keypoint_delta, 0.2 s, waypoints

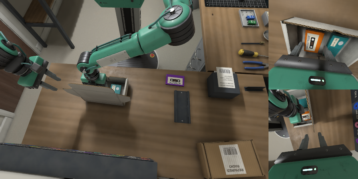R -358 540 263, 31 95 -3, -15 2 -99, 35. L -225 715 304, -2 98 -18, 99 0 -14, 75. Base. Camera 752, -5 92 39, 100 5 0

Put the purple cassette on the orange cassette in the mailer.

R500500500500499501500499501 L504454504501500502501500500 B500500500
